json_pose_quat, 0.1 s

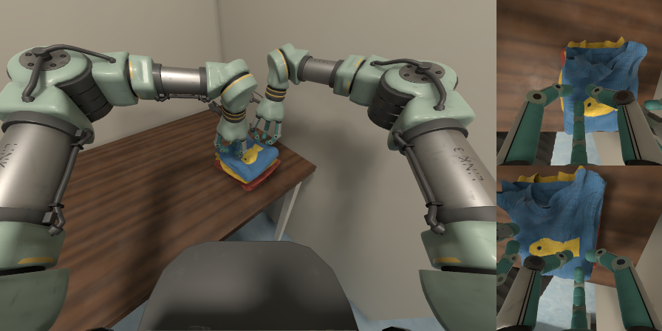R 599 -56 927, -4 16 -99, 28 -95 -16, 24, tips 0 -20 147, 17 10 147, -17 10 147. L 541 52 929, 26 11 -96, 94 -26 22, 23, tips 0 20 147, 17 -10 146, -17 -10 147. Base. Head 0 45. Camera 108 0 1285, 70 0 -71, 0 -100 0
{"right": {"position": [0.599, -0.056, 0.927], "rotation": [0.080, -0.987, -0.142, 0.007], "gripper": 0.024, "thumb": [0.000, -0.020, 0.147], "index": [0.017, 0.010, 0.147], "middle": [-0.017, 0.010, 0.147]}, "left": {"position": [0.541, 0.052, 0.929], "rotation": [0.037, 0.783, 0.606, 0.136], "gripper": 0.023, "thumb": [0.000, 0.020, 0.147], "index": [0.017, -0.010, 0.146], "middle": [-0.017, -0.010, 0.147]}, "base": [0.000, 0.000, 0.000], "head": [-0.001, 0.785]}

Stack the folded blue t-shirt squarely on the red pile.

{"right": {"position": [0.586, -0.066, 0.919], "rotation": [0.066, -0.990, -0.123, 0.030], "index": [0.018, 0.010, 0.147]}, "left": {"position": [0.544, 0.053, 0.922], "rotation": [0.035, 0.782, 0.604, 0.148], "index": [0.016, -0.010, 0.147], "middle": [-0.016, -0.010, 0.147]}}
